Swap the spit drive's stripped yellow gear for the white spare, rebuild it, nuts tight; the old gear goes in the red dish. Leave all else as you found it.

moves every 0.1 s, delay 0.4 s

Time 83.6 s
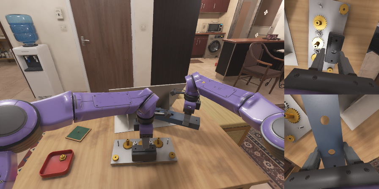C531 R556617378500600500537500593062e579560300 L501619344500600501505501400038e434550300

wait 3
L501509502500500500497
L501517502
L501521501
L500521501499500500500
L500516501
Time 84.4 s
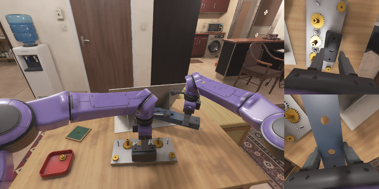C531 R556617378500600500537500593062e579560300 L501619342500600500505500400041e432550299

L500512501
hold
hold
L500502502
L500501502500500500462
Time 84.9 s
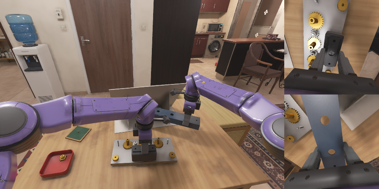C531 R556617378500600500537500593062e579560300 L501625342500600500505500400038e432552301

hold
hold
hold
hold
hold
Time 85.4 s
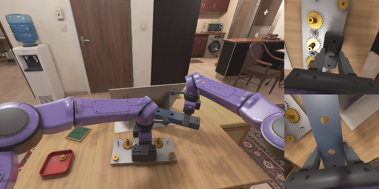C531 R556617378500600500537500593062e579560300 L501627342500600500505500400033e432553301

L500495506
L500489512
L499488523
L499492533
L498499539
L498506540
L498511531
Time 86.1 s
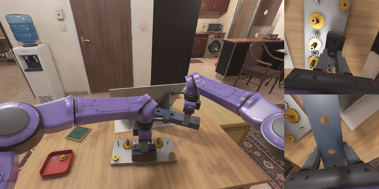C531 R556617378500600500537500593062e579560300 L501625344500600500505500400025e433553301

L499513521
L500513511
L500510506
L500507503
hold
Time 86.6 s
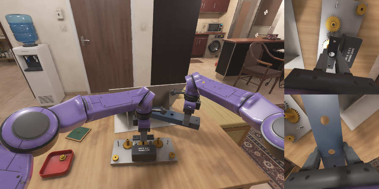C531 R556617378500600500537500593062e579560300 L500625356500600499505499400025e439557303

hold
hold
L501503502
L501505502
L501507502
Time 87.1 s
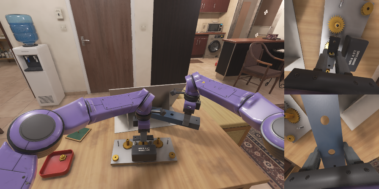C531 R556617378500600500537500593062e579560300 L500628358500600500505500400025e440560304

L500508502
L500509501
L500510501
L500510501
L500510502
L500508502
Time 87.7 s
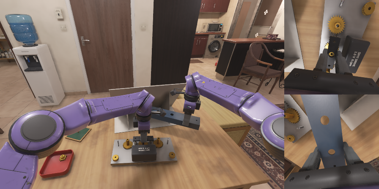C531 R556617378500600500537500593062e579560300 L500629358500600500505500400025e440560304

L501507502
L501506502
L501507502
L500507502
L500507502
